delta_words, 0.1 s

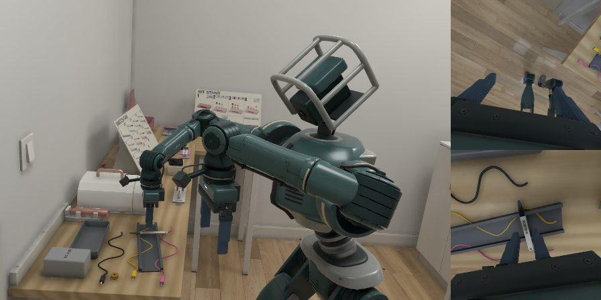R -194 657 1360, 0 100 0, -20 0 98, 24. L 12 435 864, 0 100 0, -32 0 95, 110. Base. Camera 712, 2 28 96, 100 -9 0

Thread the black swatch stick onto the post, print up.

R right 1 down 4 tipaway 0 L right 0 B500500500
